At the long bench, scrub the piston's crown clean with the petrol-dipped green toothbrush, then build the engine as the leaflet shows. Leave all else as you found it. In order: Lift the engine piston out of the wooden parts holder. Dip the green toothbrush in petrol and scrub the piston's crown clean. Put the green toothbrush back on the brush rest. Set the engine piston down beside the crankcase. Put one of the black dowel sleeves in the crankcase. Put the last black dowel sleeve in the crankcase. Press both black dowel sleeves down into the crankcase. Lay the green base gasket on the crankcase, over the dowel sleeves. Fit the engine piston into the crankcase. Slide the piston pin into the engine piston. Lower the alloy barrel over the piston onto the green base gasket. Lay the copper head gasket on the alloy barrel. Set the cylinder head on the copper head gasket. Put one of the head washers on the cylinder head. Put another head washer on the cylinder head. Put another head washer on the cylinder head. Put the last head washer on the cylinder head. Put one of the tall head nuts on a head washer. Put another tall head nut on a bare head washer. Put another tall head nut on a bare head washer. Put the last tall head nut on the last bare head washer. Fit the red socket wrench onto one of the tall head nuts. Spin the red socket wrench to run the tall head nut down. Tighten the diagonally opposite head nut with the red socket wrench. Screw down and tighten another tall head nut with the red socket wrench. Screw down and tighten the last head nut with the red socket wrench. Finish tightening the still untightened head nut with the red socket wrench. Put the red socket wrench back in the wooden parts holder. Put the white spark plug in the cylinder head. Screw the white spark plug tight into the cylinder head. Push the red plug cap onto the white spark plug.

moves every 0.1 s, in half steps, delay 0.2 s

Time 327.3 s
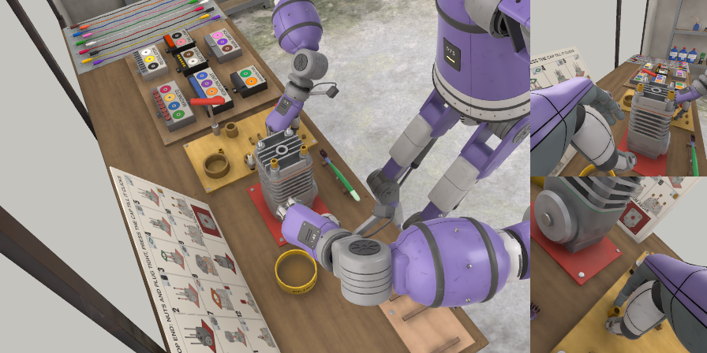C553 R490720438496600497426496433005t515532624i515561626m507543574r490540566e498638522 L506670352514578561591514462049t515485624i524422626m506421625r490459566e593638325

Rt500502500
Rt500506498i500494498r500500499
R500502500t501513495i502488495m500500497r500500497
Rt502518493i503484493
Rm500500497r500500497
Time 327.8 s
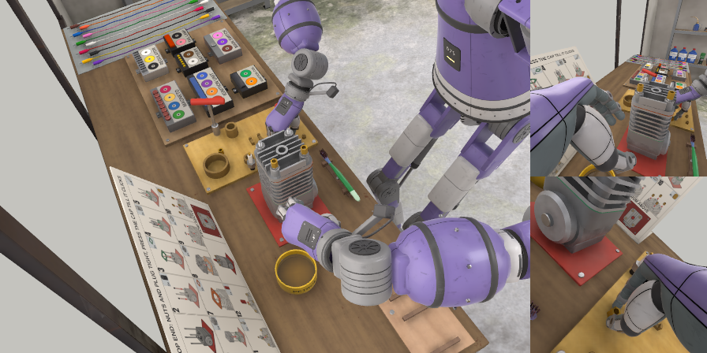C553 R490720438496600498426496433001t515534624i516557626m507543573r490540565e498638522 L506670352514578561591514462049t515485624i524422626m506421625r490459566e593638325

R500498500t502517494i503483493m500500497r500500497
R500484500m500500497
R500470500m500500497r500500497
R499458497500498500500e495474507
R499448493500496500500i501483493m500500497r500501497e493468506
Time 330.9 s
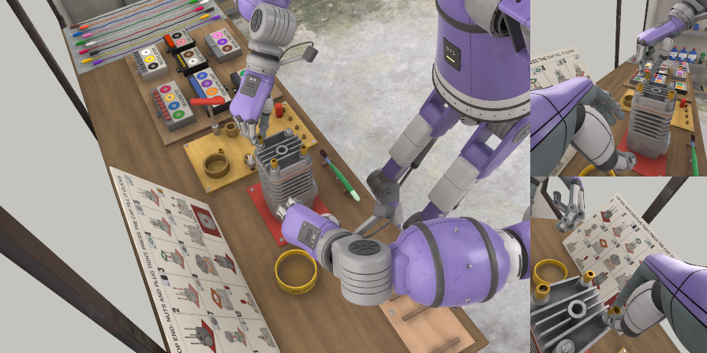C553 R480666398497600495447494415001t515535624i516557625m507545563r490543555e484611496 L506670352514578561591513462049t515485624i524422626m506421625r490459566e593638325

hold
R500504500500506500500
R500506500500514500500e499498491
R500506500500526500500
R500504500499538502500
R500504500500550500500t504517495
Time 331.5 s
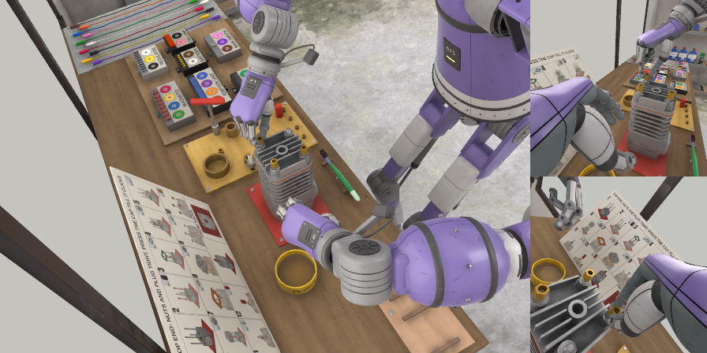C553 R480667398497600495441494419001t515535624i516557625m507545563r490543555e483612494 L506669352514578560591514462049t515485624i524422626m506421625r490459566e593638325

R500504500502560501500e495502448
R500502500502566501500
R500504500500564500500
R500504500500560500500e502504438
R500504500502548501500
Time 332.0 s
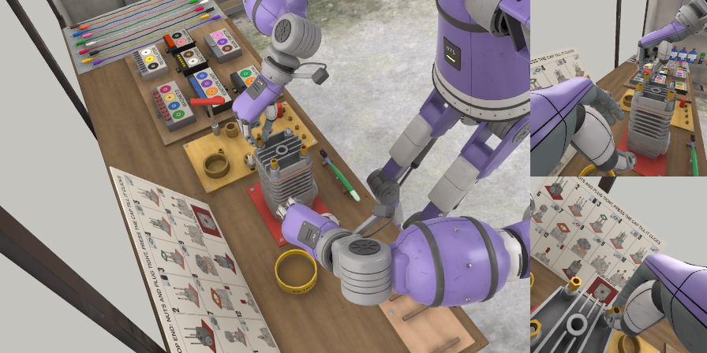C553 R480668398495600497409494458001t516535624i516557625m507545563r490543555e483613481 L506670352514578560591513462049t515485624i524422626m506421625r490459566e593638325

R500504500502528501500
hold
hold
Rt502513496i502488496
Rt500504499i500496499
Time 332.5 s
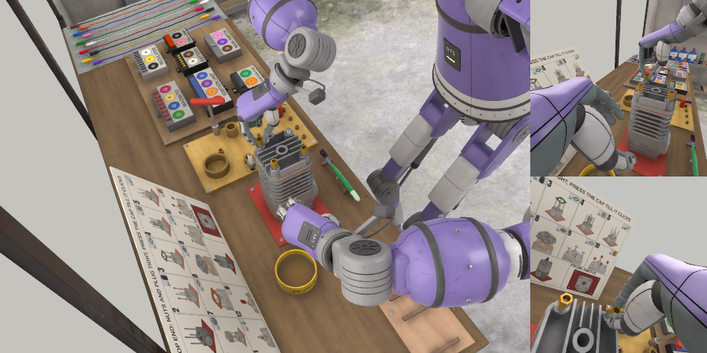C553 R480668398494600498401494486001t516535624i516557625m507545563r490543555e483613474 L506670352514578560591514462049t515485624i524422626m506421625r490459566e593638325

Rt500499500i500501500
Rt500499500i500501500
Rt500498500i500502500
Rt500498500i500502500
R500500500500502500500t500495500i499506500m500500502r500499502
Rm500501504r500499505
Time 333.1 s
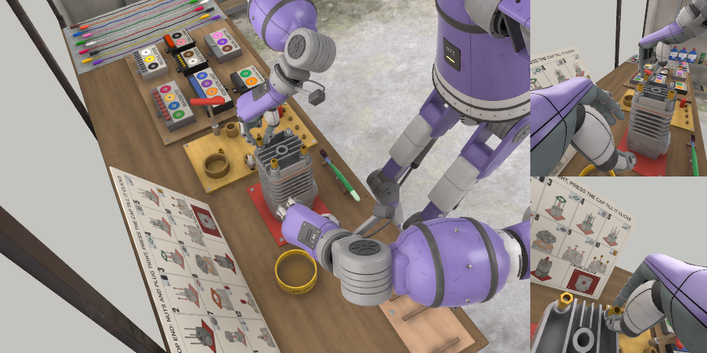C553 R480668398494600499401494485005t516532625i516559626m507545563r490543555e483614474 L506670352514578561591513462049t515485624i524422626m506421625r490459566e593638325

Rt499498500m500500505r500499506
Rm499498507r500499505
Rr500499505
Rr500499504
R500498500m500500502
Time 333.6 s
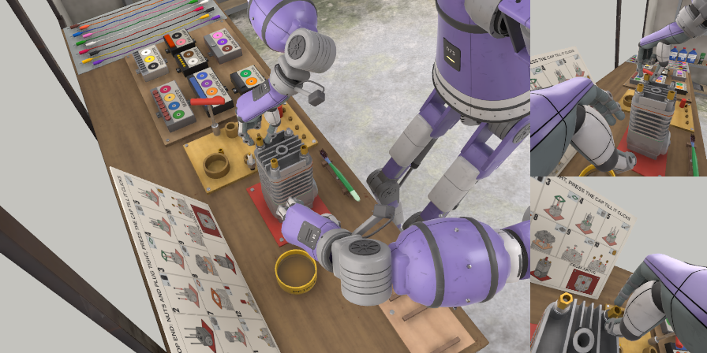C553 R480668398494600499401494486011t515528625i515565626m506544570r490541562e483614474 L506670352514578561591514462049t515485624i524422626m506421625r490459566e593638325

R500484500m500500502r500500502
R497474503501498498500m500500502
R484486517504496500500
R468506535508492501500
R453536552512488503500e498504553
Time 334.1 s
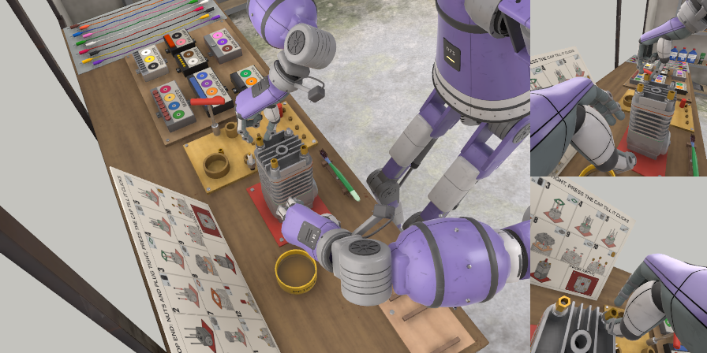C553 R479665399494600499401494485010t515528625i515565626m506543573r490540566e483612476 L506670352514578561591514462049t515485624i524422626m506421625r490459566e593638325

R444562561516486502500e499514560
R440576566516484502500e502524559
R441580564516484502500e503528555
R444580561514486504500e504526547
R444582561512490503500e507526542
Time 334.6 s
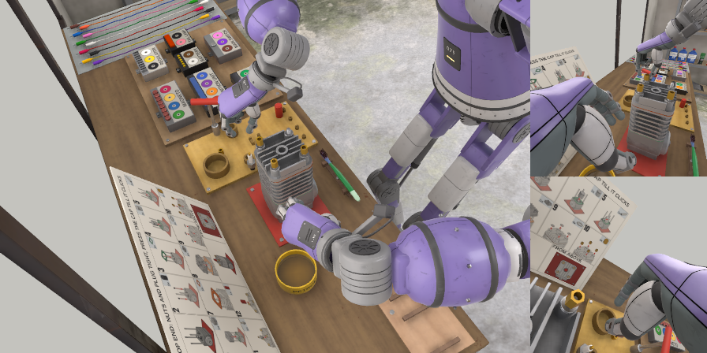C553 R466679414492599512404495473010t515528625i515565626m506543574r490540566e483616491 L506670352514578561591513462049t515485624i524422626m506421625r490459566e593638325

R446584562507494503500e509530541
R447584560
R455578551
R463570541
R476552527500500500500
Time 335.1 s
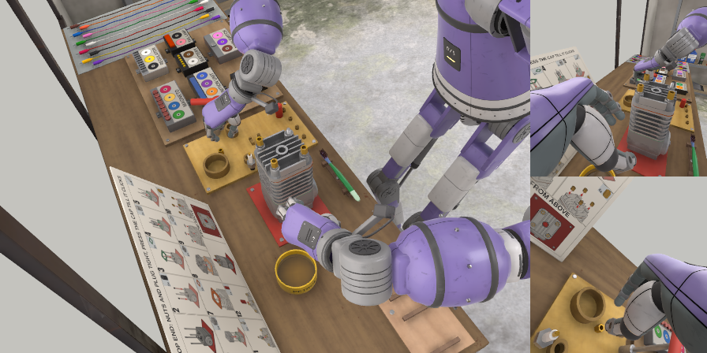C553 R451701431489598519406496466010t515528625i515565626m506543574r490540566e485625501 L506670352514578560591514462049t515485624i524422626m506421625r490459566e593638325

R487534516
R495518507
hold
hold
hold
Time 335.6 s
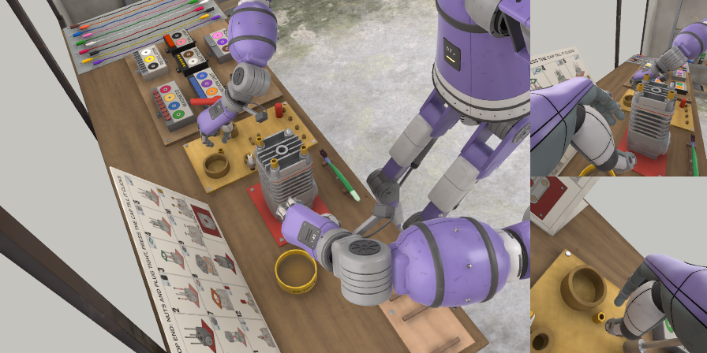C553 R446711437489598519406496466010t515528625i515565626m506543574r490540566e487629502 L506670352514578560591514462049t515485624i524422626m506421625r490459566e593638325

hold
R501510498498498499500
R501522498498496499500e500504496
R500530500500496500500
R500530500
R500528500
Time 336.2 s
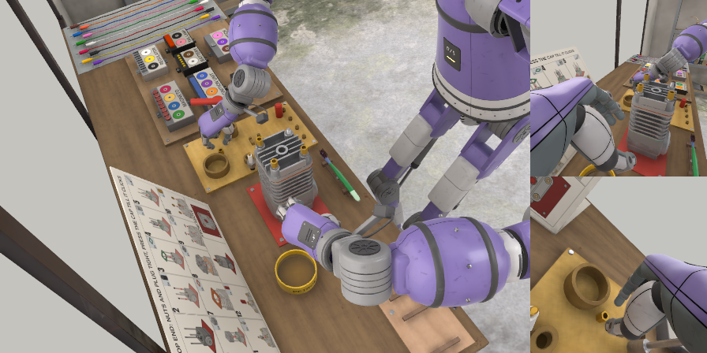C553 R446714436489598518407496464010t515528625i515565626m506543574r490540566e486630501 L506670352514578561591513462049t515485624i524422626m506421625r490459566e593638325

R500520500
R500510500
hold
hold
Rt500504500i500496500
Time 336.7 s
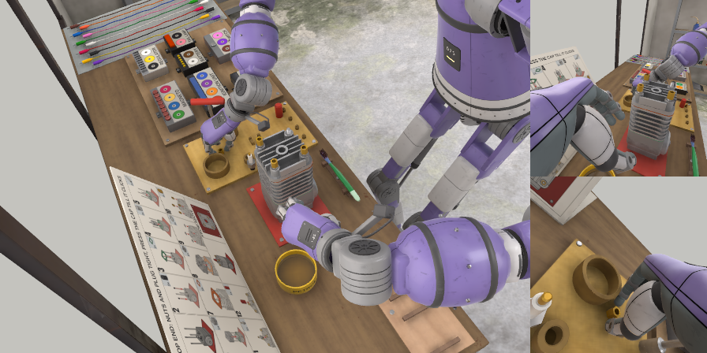C553 R446720436489598518407496464010t515529625i515565626m506543574r490540566e487633500 L506670352514578560591514462049t515485624i524422626m506421625r490459566e593638325

Rt500506500i500494500
Ri500493500
Rt501506500i501493500
Rt501506500i501493500
Rt501504499i501495499
Rt501511496i502489496m500500498r500500498
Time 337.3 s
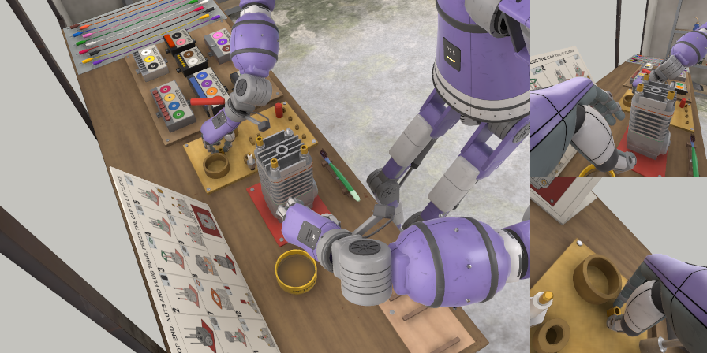C553 R446720436489598518407496464002t515533625i516559626m506543574r490540566e487633500 L506670352514578561591514462049t515485624i524422626m506421625r490459566e593638325

Rt502517494i503483493m500500497r500500497
Rt502514495i502488495m500500497
Rt501509497i501493497m500500497r500500497
R500498500m500500497r500500497
R500486500m500500497
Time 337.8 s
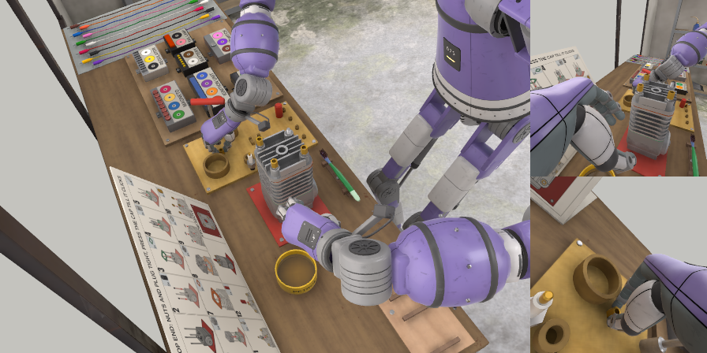C553 R446720436489598518407496464001t515535625i516557626m506543571r490540563e487633500 L506670352514578561591514462049t515485624i524422626m506421625r490459566e593638325

R499472497t501508498m500500497r500500497
R501460498500496500500
R506450496500492500500m500500497r500501497e498468516
R519434491500484500500e497458523
R533422479500476500500e498456525
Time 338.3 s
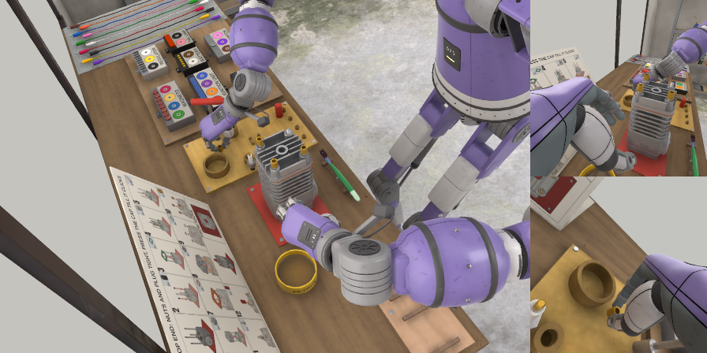C553 R447713436488598517408496462001t515534625i516558626m506544567r490541559e487628503 L506670352514578561591514462049t515485624i524422626m506421625r490459566e593638325

R552416469500470500500t502509497i501491497m500501498r500501499e501456524
R564410460500466500500t502511496i502489496e500454515
R572416456501466498500t502513496i502488496r500501499e499458508
R578422452501466498500t502514495i502486495r500501499e497462497
R581424451500464500500t502516495i502484494e496460488
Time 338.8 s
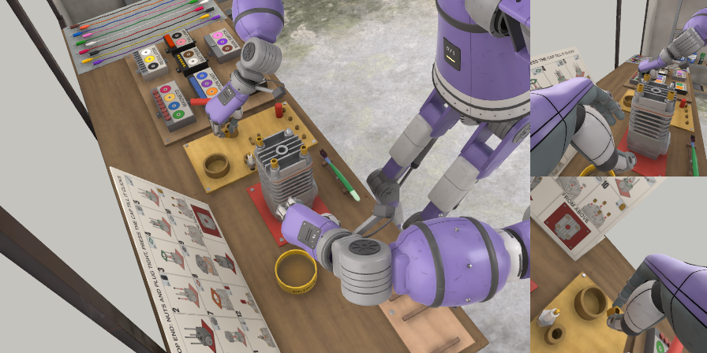C553 R459691428484598514420495440001t515535624i516558625m506545564r490542557e486617508 L506670352514578561591514462049t515485624i524422626m506421625r490459566e593638325

R581428451500466500500t502517494i503483493
R584432448501466498500
R585434446501466498500m500501499
R578446452501468498500e495464461
R570458457501472498500t502516495i502485495e495470459
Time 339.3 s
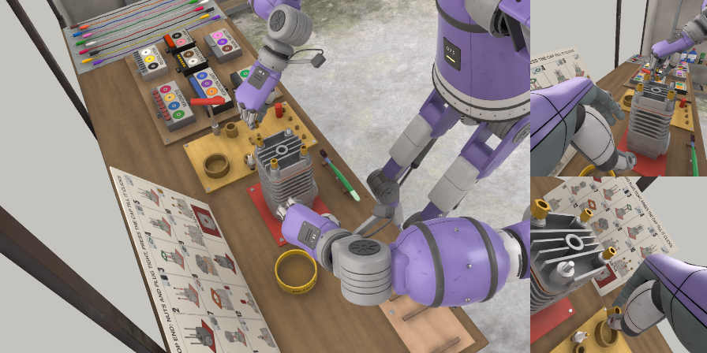C553 R481671415480598508444495417001t515535624i517557625m506545563r490543556e485607502 L506670352514578561591513462049t515485624i524422626m506421625r490459566e593638325

R550480469500480500500t502514495i501487495e496484468
R532496481498488499500t501509497i500492497e498496480
R515502491t502507498
R503502497m500499501
Ri501492498
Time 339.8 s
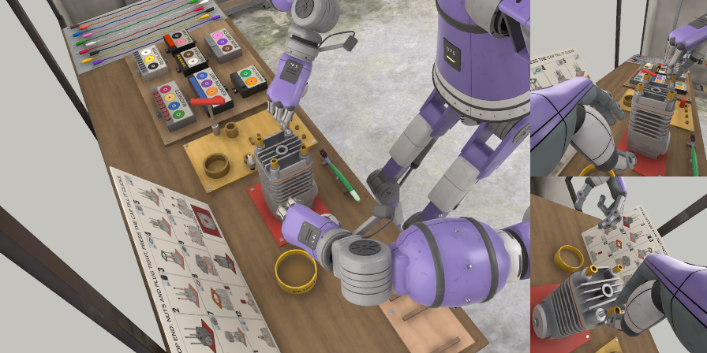C553 R495664406479598504461495408002t515535624i516558625m506546563r490543556e484603494 L506670352514578561591513462049t515485624i524422626m506421625r490459566e593638325

R500500500
hold
R499504502
R497506501
R498506499
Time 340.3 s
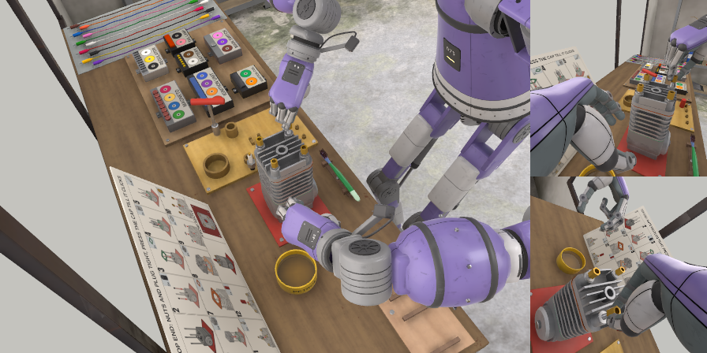C553 R496664406479598504461495408001t516534624i516558626m506545563r490543556e484603494 L506670352514578561591514462049t515485624i524422626m506421625r490459566e593638325

hold
R500504500t500508498
R500504500
R500504500
R500504500
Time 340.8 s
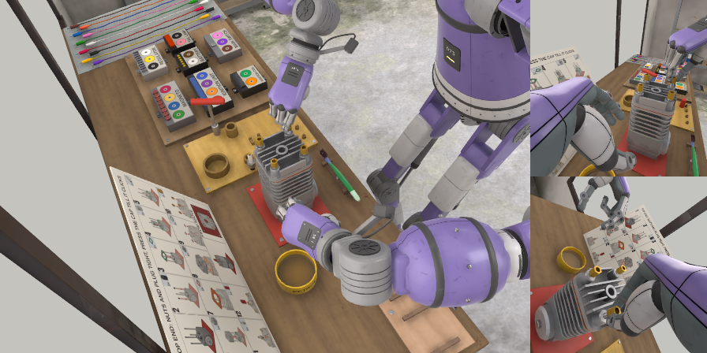C553 R495666406480598504461495408001t516534624i516558626m506545563r490543556e484604494 L506670352514578561591514462049t515485624i524422626m506421625r490459566e593638325

hold
hold
hold
R500502500500504500500
R500504500500512500500
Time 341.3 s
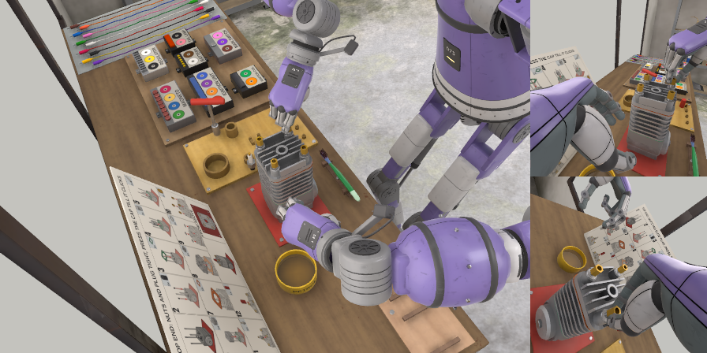C553 R495667406480598504461495408001t515535624i516558626m506545563r490543556e484604494 L506670352514578561591514462049t515485624i524422626m506421625r490459566e593638325

R501506498500526500500
R501506498500538500500
R499504497500550500500e498500441
R498502499502560501500t501510497i502489496
R498502499502564501500t502511497i502488496
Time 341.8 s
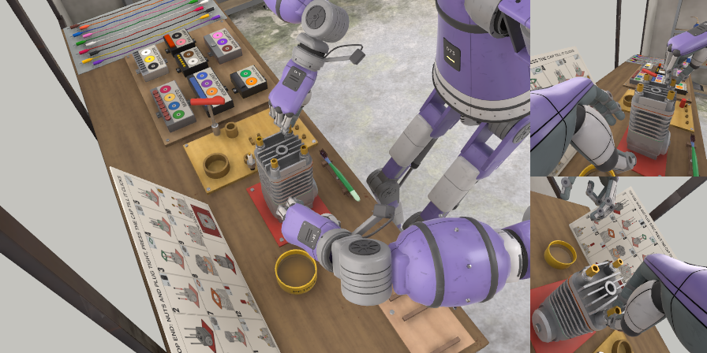C553 R495668406482598509437495423001t514535624i516558626m506545563r490543556e483605485 L506670352514578560591513462049t515485624i524422626m506421625r490459566e593638325

R498502499500566500500t502510497i502490496m500500499
R498502499500558500500t502512496i502489496e509498437
R500502500502548501500t502514496i502487496e509478447
R500500500502528501500t503515495i502486495
Rt503513496i502487495
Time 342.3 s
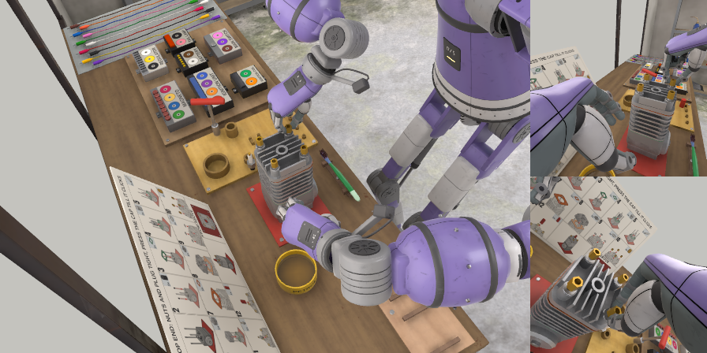C553 R495668406489598517406495467001t514535624i516558626m506545563r490543556e485605468 L506670352514578560591513462049t515485624i524422626m506421625r490459566e593638325

Rt503514495i502485494
Rt502509497i501490496m500501500
R500502500t501506498i500494498
Rt500502500i500498500m500499500
Rt500500501i501500500m500499500
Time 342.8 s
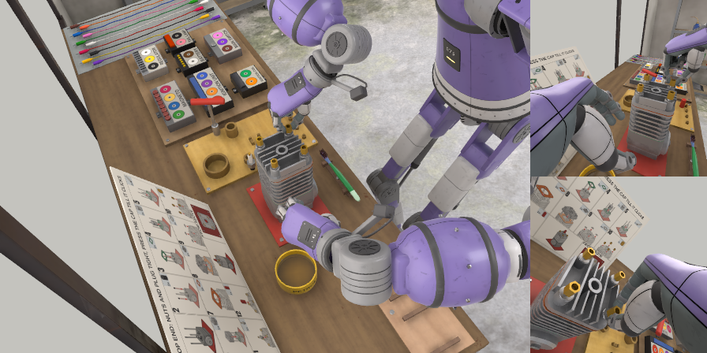C553 R495668406490598518405495470002t514534625i516558626m506545563r490543556e485604467 L506670352514578561591514462049t515485624i524422626m506421625r490459566e593638325

Rt500499500i500501500
Rt500499499i500502499
Rt500498499
Rt500494500i499506500m500500502r500499501
Rt500495500m500498504r500499505
Rt501497500m500499506r500497506
Rt501500500r500498507
